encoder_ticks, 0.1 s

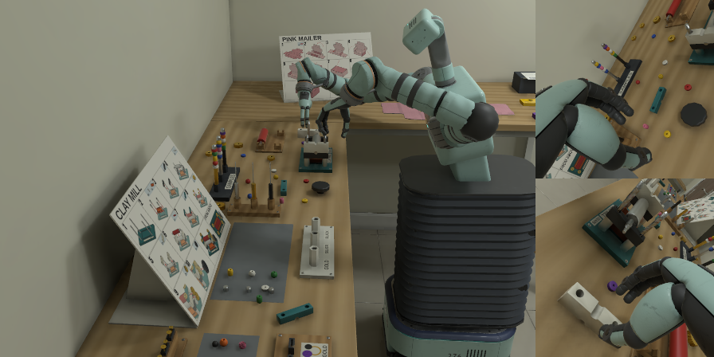R joints 68 52 -21 94 131 -112 -1, 555 -176 60, 0 -1 -100, 9 100 -1, 38, tips 13 14 104, 20 65 105, 5 65 105. L joints 83 119 -41 113 143 -81 24, 455 362 226, -1 0 -100, -90 43 1, 40, tips 13 -13 105, 20 -65 105, 5 -65 105. Torso joints 129. Base. Camera 472 1831 783, 10 -90 -43, -99 -10 -2
2818,2641,1808,3114,3537,771,2033,38,13,14,104,20,65,105,5,65,105,2987,3397,1579,3336,3679,1131,2325,40,13,-13,105,20,-65,105,5,-65,105,129,0,0,2048

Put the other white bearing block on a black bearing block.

2819,2636,1806,3110,3537,769,2024,38,13,14,104,20,65,105,5,65,105,2987,3398,1579,3336,3680,1131,2325,40,13,-12,105,21,-65,105,5,-65,105,129,0,0,2048
